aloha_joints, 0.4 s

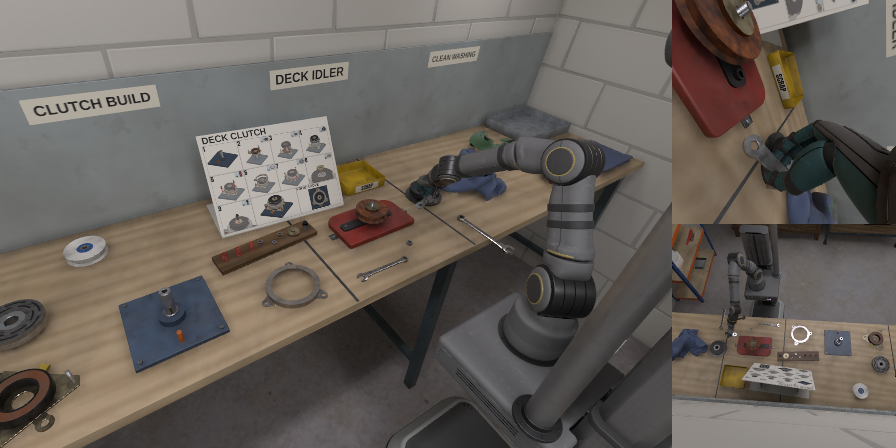R joints 36 23 32 106 -72 27 39, 555 -127 85, 1 -44 -90, 100 1 1, 15, tips 13 24 105, 20 51 106, 5 52 105. Torso joints 518. Base. Camera -125 702 735, 65 -45 -61, -54 -84 5
[0.634, 0.400, 0.567, 1.855, -1.258, 0.465, 0.688, 0.18, 0.013, 0.024, 0.105, 0.020, 0.051, 0.106, 0.005, 0.052, 0.105, 0.518, 0.000, 0.000, 0.000]

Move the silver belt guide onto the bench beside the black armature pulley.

[0.528, 0.477, 0.421, 1.920, -1.647, 0.447, 1.042, 0.00, 0.013, 0.033, 0.103, 0.019, 0.046, 0.105, 0.005, 0.049, 0.105, 0.518, 0.000, 0.000, 0.000]
